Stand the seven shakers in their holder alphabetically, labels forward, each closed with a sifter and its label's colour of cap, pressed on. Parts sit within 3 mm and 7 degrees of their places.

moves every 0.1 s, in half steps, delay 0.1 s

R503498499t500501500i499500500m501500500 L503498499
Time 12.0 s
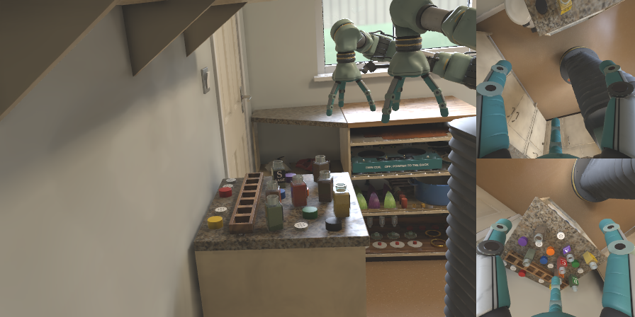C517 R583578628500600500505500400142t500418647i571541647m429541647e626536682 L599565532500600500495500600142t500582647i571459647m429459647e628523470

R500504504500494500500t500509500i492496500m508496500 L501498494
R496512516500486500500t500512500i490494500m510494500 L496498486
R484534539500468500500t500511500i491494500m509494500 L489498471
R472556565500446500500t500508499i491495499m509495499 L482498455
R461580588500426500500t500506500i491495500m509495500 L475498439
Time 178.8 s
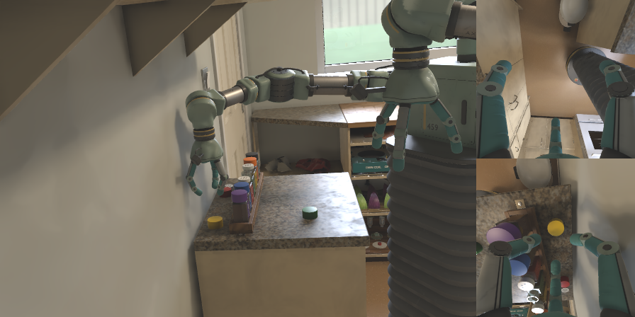C517 R469618562500600500427500569053t500465646i530517646m470518646e527552602 L571565451500600500454500589142t500582647i571459647m429459647e636523427

R503552502
R503550502
R504546500
R504540500
R504534500
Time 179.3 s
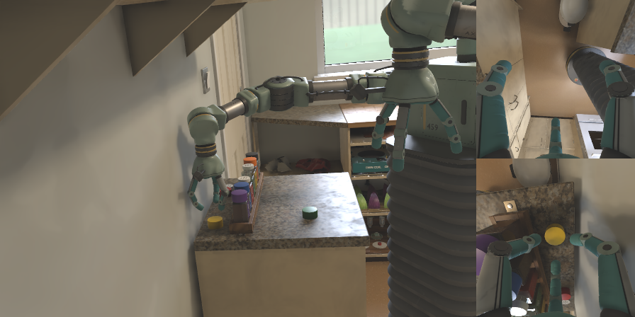C517 R469628562500600500428500569053t500465646i530517646m470518646e527558602 L571565451500600500454500589142t500582647i571459647m429459647e636523427

R504520500
hold
hold
R503498502
hold
Rt500501500i499499500m501499500
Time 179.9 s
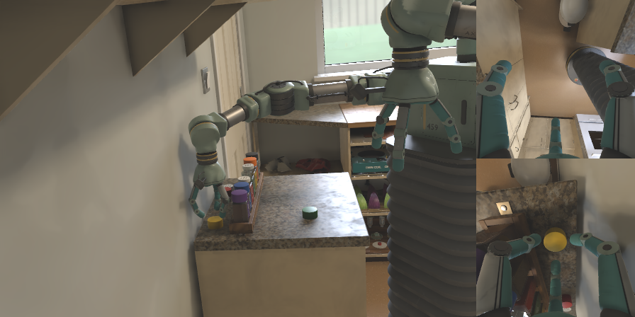C517 R469632562500600500428500569053t500465646i530517646m470518646e527560602 L571565451500600500454500589142t500582647i571459647m429459647e636523427

R503508502t500503499i496498499m504498499
R504520500t500501500i499500500m501499500
R504534500t500502500i497498500m503498500
R504538500t500500501i501501501m499501501
R503530502
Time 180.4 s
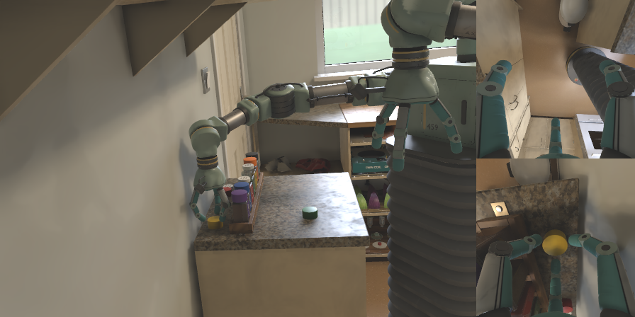C517 R469637562500600500428500569048t500467646i527516646m473516646e527563601 L571565451500600500454500589142t500582647i571459647m429459647e636523427

Rt500499500m498501500
Ri501500500
hold
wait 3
Rt500507500i495497500m506496500
Rt500510500m509495500
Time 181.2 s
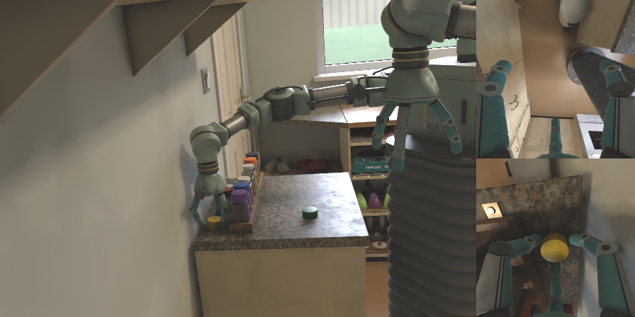C517 R469639562500600500428500569049t500468646i528516647m472516646e527564601 L571565451500600500454500589142t500582647i571459647m429459647e636523427

Rt500504500m504498500
hold
Rt500508497i486492495m511493495
Rt500520492i475486487m524486488
Rt500527487i467482479m532481480
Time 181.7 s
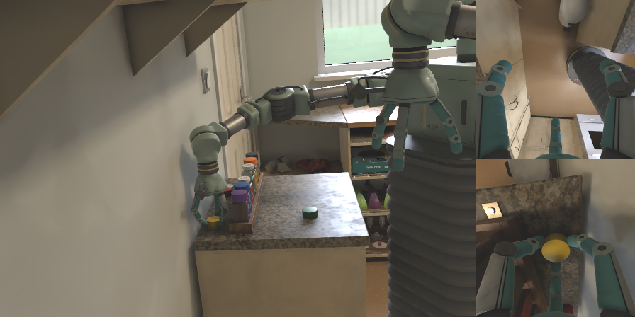C517 R469639562500600500428500569038t500473646i524513646m476513646e527564601 L571565451500600500454500589142t500582647i571459647m429459647e636523427

Rt500524488i470483481m530483482
R506492501t500517492i477487488m523488488
R506480501t500518492i476486487m525487487
R504466500t500521490i473484484m528485484
R503454502t500523489i470483482m531483482
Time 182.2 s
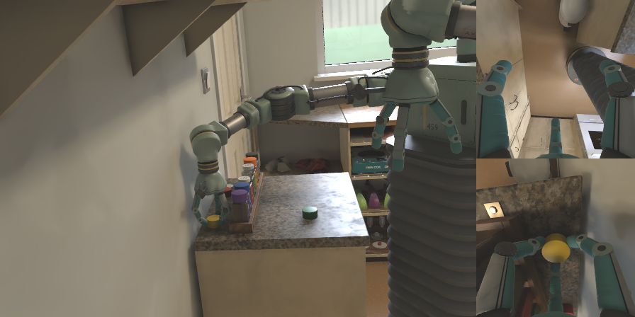C517 R469637562500600500428500569038t500474646i524513646m476513646e527563602 L571565451500600500454500589142t500582647i571459647m429459647e636523427

R503446502t500524488i469482480m532482480
R503442502
R504440500
R504440500
R504438500500502500500
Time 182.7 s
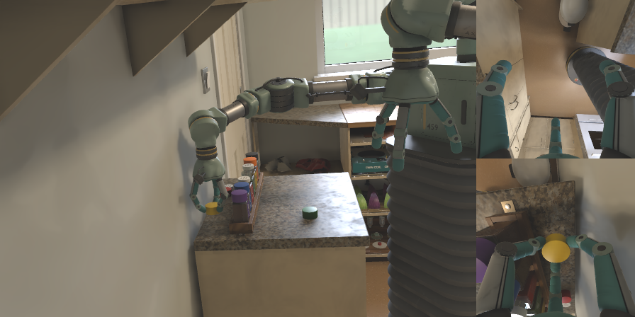C517 R469626562500600500428500569038t500474646i524513646m476513646e527556603 L571565451500600500454500589142t500582647i571459647m429459647e636523427

R505438503500504500500
R510434506500510500500
R517426514500520500500
R531424527500542500500
R548428548500574500500
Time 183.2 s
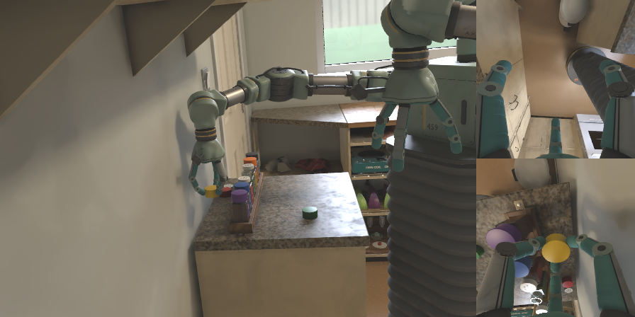C517 R471612564500600500435500576038t500474646i524513646m476513646e528548607 L571565451500600500454500589142t500582647i571459647m429459647e636523427

R563446566500604500500
R573466581500624500500
R573486590501634498500
R570496595501640498500
R563498599498642499500
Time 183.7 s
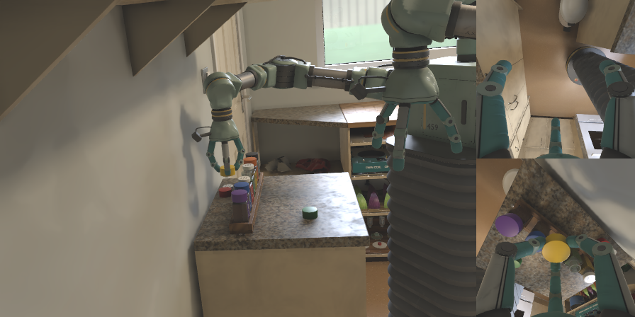C517 R484605580500600500516500599038t500474646i524513646m476513646e534545631 L571565451500600500454500589142t500582647i571459647m429459647e636523427

R558496600500642500500
R552498603500640500500
R545502606500640500500
R538510607500636500500
R533518604500630500500
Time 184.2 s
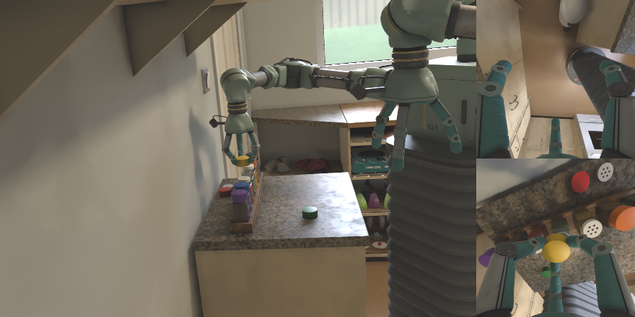C517 R494606603499600500593501537038t500474646i524513646m476513646e545550653 L571565451500600500454500589142t500582647i571459647m429459647e636523427

R525524590501612498500
R519522568501584498500i468483480m532483480
R510514543501552498500
R507506520500526500500
hold
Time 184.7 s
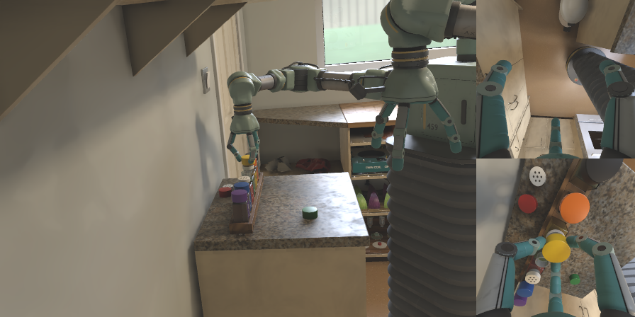C517 R497610617500600500598500480038t500474645i524514646m476513646e551554662 L571565451500600500454500589142t500582647i571459647m429459647e636523427

hold
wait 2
R501498498
R499502497
R498506496
R499508497
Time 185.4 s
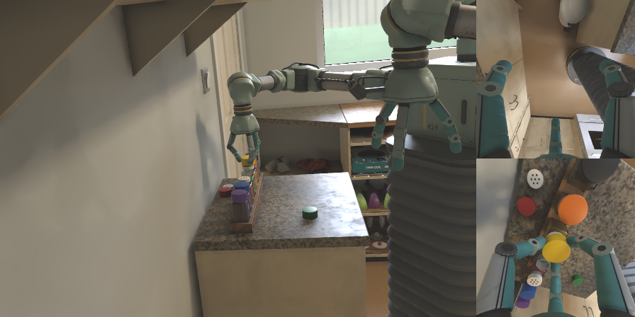C517 R497611617500600500598500479038t500474645i524514646m476513646e551555662 L571565451500600500454500589142t500582647i571459647m429459647e636523427

R503510499
R504510500
R504512500
R503512499
R503512499
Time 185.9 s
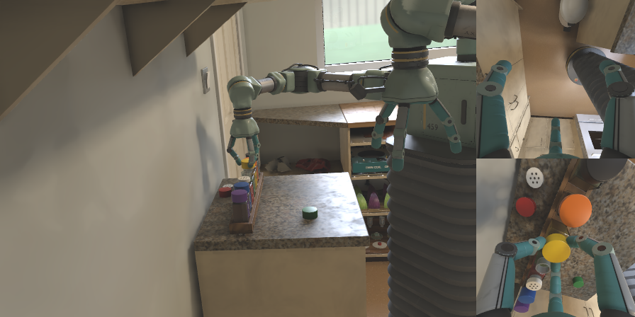C517 R497614617500600500598500479038t500474645i524514646m476513646e551556662 L571565451500600500454500589142t500582647i571459647m429459647e636523427

R503512499
R503510499
R503510499
R503510499
R503512499
